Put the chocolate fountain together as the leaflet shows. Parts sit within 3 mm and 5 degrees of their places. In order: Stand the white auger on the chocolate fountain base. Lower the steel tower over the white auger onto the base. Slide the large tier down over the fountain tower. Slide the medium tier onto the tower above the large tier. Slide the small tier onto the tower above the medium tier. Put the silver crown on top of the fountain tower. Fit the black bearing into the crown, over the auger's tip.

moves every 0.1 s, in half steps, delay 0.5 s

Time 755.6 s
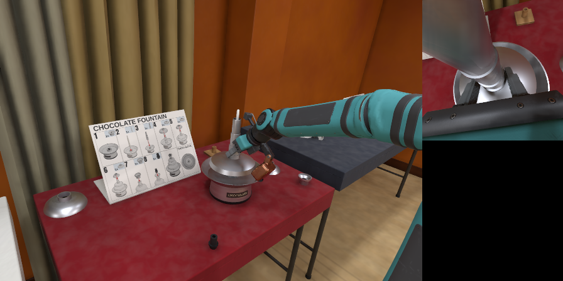C524 R527616487455573552576500565049

hold
R509486489
R517470478
R530450464
R537436452500498500500
R537426436500496500500
R529424418500494500506
R505432399498492499500
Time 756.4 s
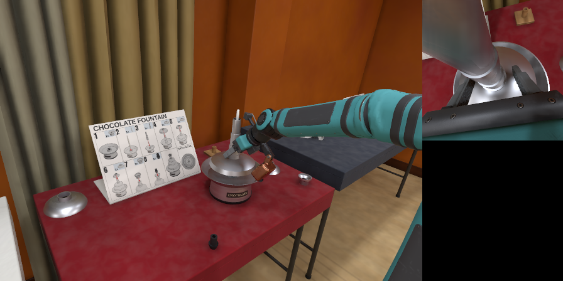C524 R527616487455573552576500565075

R475446391498490499500
R432472401498488499500
R398494420498486499500
R374510441498486499500
R362520455498484499500
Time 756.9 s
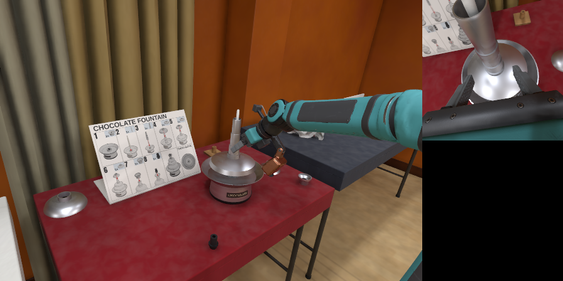C524 R533604477454573551575500567081

R358524462498484499500
R355526467498484499500
R356526470498484499500
R354528473498482499500
R354530476498482499500
